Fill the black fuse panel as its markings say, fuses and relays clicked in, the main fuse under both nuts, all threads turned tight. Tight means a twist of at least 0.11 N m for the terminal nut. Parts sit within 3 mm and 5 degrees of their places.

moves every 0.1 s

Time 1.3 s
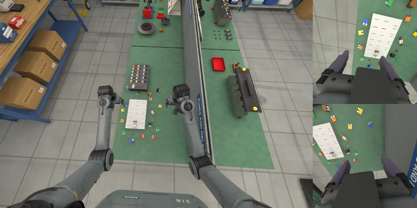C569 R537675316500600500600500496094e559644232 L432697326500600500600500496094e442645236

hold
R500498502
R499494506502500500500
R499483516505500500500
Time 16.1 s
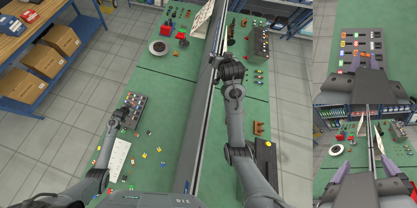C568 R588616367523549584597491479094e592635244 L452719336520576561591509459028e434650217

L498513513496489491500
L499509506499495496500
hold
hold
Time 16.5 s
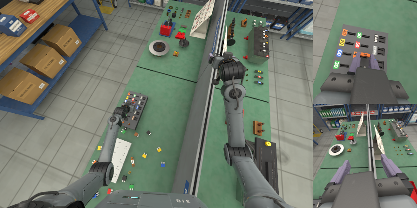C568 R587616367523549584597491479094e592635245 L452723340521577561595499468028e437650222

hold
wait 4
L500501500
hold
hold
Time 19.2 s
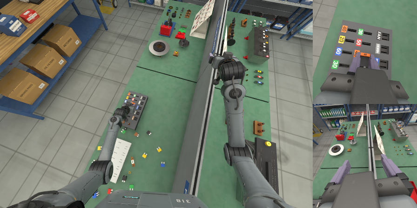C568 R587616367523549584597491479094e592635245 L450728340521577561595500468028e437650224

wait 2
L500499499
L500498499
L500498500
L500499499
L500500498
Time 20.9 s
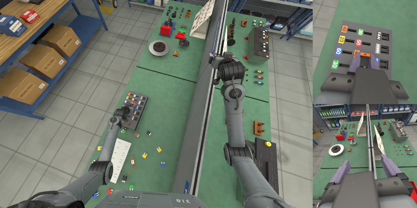C568 R588616367523549584597491479094e592635244 L450728340521576562595500468028e436650223

L500500500
hold
hold
L500500500500500500510
L500500500500500500509
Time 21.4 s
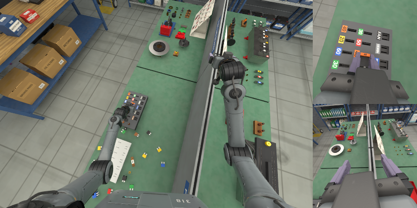C568 R587616367523549584597491479094e592635245 L450728340521577561595500468028e436650224

hold
hold
L500499500
L500494500
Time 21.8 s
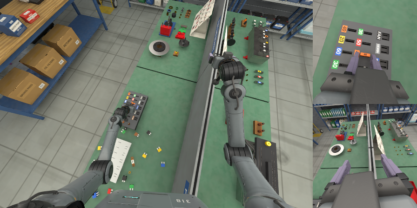C568 R587616367523549584597491479094e592635245 L450728340521577561595500468037e436650224

L500488500
L500480500
L501476498500501501500e503501490
L502484492502506504500e499501486
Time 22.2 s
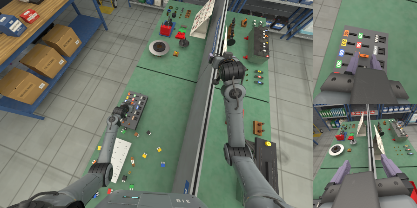C568 R587616367523549584597491479094e592635245 L450720339520577561595500468037e437650220

L504494484504512508500
L506501471507520514500
L510503461510528519500
L511505453512532523500
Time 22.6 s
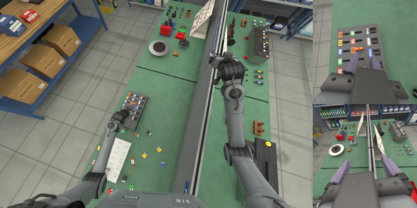C568 R587616367523549584597491479094e592635244 L453719330522575562583518448037e429650209

L512504452513533524500
L512504451513534524500
L512504452514534525500
L512504451515533525500e470485474
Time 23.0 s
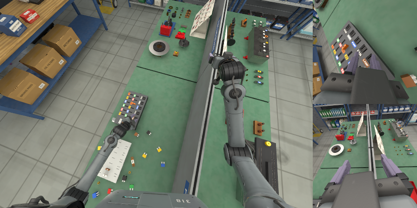C568 R587616367523549584597491479094e592635245 L459721306527572564527558423037e412645195

L513504451515532525500
L512505452515532525500
L511504452516532526500
L511504451517532526500
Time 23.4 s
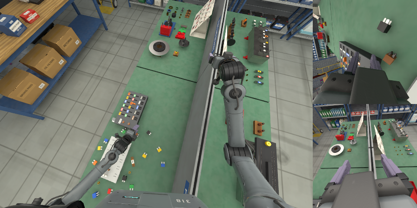C568 R587616367523549584597491479094e592635245 L464722285532569565466573440037e401638186

L512504451517531526500
L512504452518530526500
L512504452519530527500
L512505451519530527500
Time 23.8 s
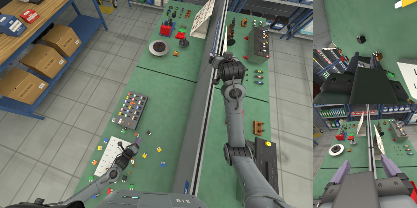C568 R587616367523549584597491479094e592635245 L469724263536564567421559486037e395633182

L512505452519529527500
L512504453519528527500
L512504454519527526500
L509505462516522522500
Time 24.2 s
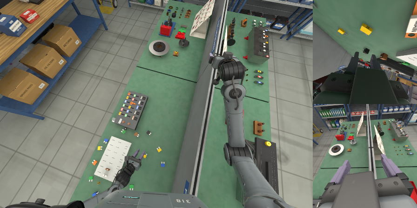C568 R587616367523549584597491479094e592635245 L475726242540560569409520536037e395631179

L507507472512516516500
L505510485507510509500
L502512494503504504500
L500510499
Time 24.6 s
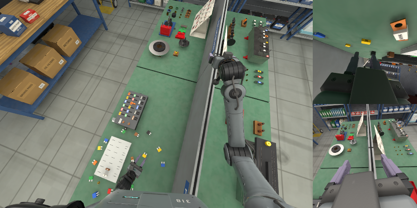C568 R587616367523549584597491479094e592635245 L477729234542559569414500551037e398633178

L500506499
hold
hold
hold
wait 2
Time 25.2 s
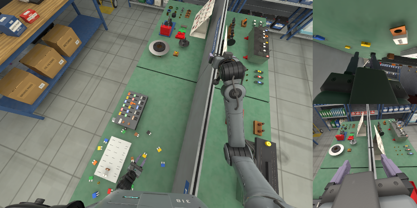C568 R587616367523549584597491479094e592635245 L477731234541559570414500551037e399633178

L501502501
L502504501
L503510501
L502516500
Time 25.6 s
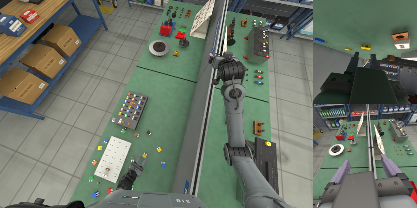C568 R587616367523549584597491479094e592635245 L478735234541559569414500551037e401634178

L501517501
L500514501
L500509500
L500505499
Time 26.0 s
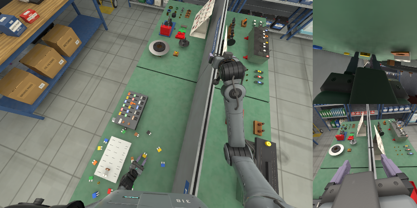C568 R587616367523549584597491479094e592635245 L478740234542559570414500551037e405637179

hold
L500501500
hold
hold
L500501500500500500463
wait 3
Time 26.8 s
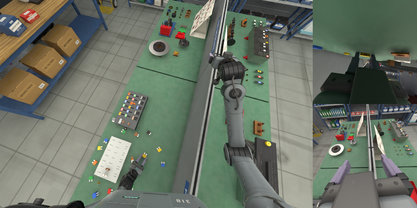C568 R587616367523549584597491479094e592635245 L478740234542558570414500551029e406637179

hold
hold
L500500500
L500496500
L500485500e491493494
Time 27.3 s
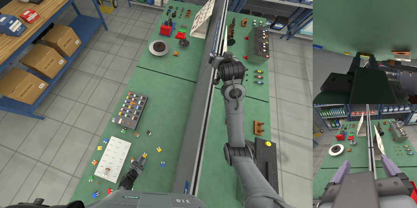C568 R588616367523549584597491479094e592635245 L478738234542558570414500551028e405637179

L500471500
L500458499
L500447500
L499445501
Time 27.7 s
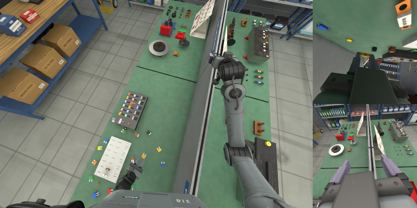C568 R587616367523549584597491479094e592635245 L478722234541559569414500551028e395630176

L499452502499499499500
L496466508496495495500
L491481516492488488500
L485493525487481482500
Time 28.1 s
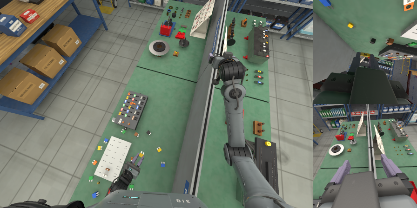C568 R587616367523549584597491479094e592635245 L475706239540560569409515539028e387623176

L481499533483476477500
L478501538480473474500
L476501539480471473500
L476501539480469473500
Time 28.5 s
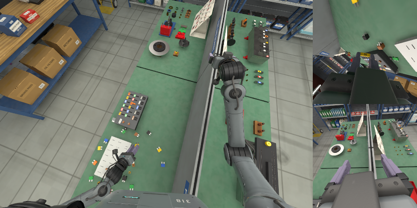C568 R587616367523549584597491479094e592635245 L465706255536565567417555491028e382621180

L477501538480468473500
L477500539481468474500
L476500539481468474500
L476501539482467474500
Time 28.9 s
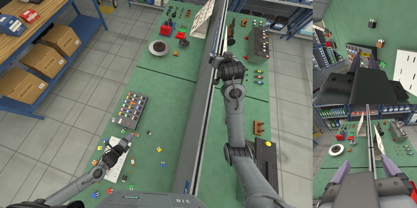C568 R587616367523549584597491479094e592635245 L454707273532570564461571441028e380621185

L476501539483466475500e503506507
L477501538483466475500e506509507
L477501538483465475500
L476500539484465475500
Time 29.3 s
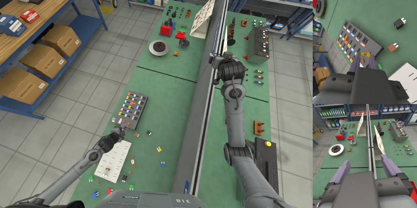C568 R587616367523549584597491479094e592635245 L444707290526575561524556421028e382625189

L477500538485464476500
L477501538486464477500
L477501538486463477500
L478502536487465478500
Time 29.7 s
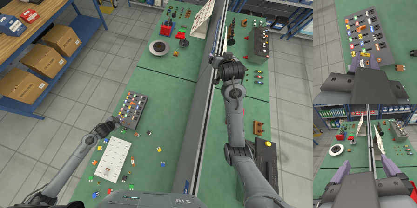C568 R587616367523549584597491479094e592635245 L433707306521579558578522441028e389633195

L480504533489468480500
L485512525492475485500
L491523515495485492500
L496530506498493496500
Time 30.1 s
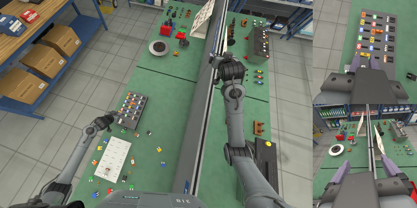C568 R588616367523549584597491479094e592635244 L428715316519581555595501467028e398640203

L499529502
L499521500
L500512500
L500505499
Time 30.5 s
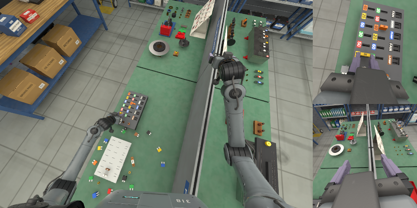C568 R587616367523549584597491479094e592635245 L428723316519581556595500468028e401642205

L500502499
hold
hold
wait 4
L500501500
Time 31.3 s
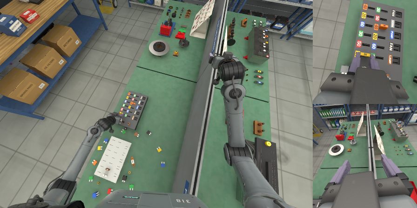C568 R587616367523549584597491479094e592635245 L428723316519581556595500468028e401642205

L500502500
L501506499
L501509499
L500510499
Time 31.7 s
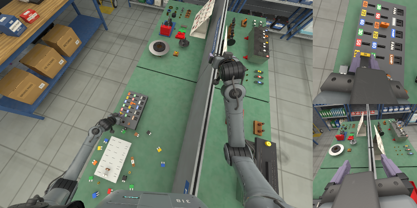C568 R587616367523549584597491479094e592635245 L428726315519581556595500468028e402642206

L500509498
L500510496
L501511494
L501513494
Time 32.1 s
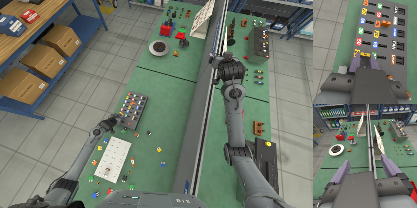C568 R587616367523549584597491479094e592635244 L428728315519580558595500469028e403643205

L501514494
L501514494
hold
L500513493
L500510494
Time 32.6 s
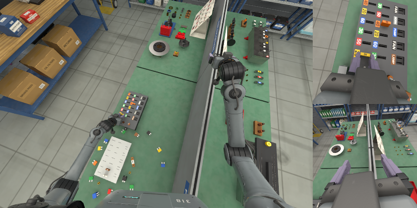C568 R587616367523549584597491479094e592635244 L428728315519580558595500469028e403643205

L500505497
L500501500
L500500500
L500499500
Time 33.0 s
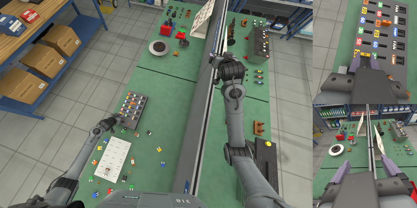C568 R588616367523549584597491479094e592635245 L428728315519581556595500468028e403643206

hold
hold
L500499500500500500510
L500499500500500500509
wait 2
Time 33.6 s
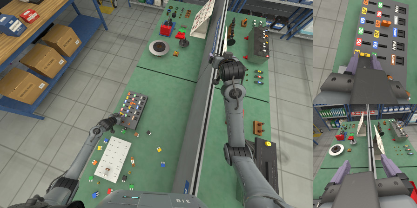C568 R587616367523549584597491479094e592635245 L428728316518581556595500469038e403643207

hold
hold
L500498500
L500492500
L500482500
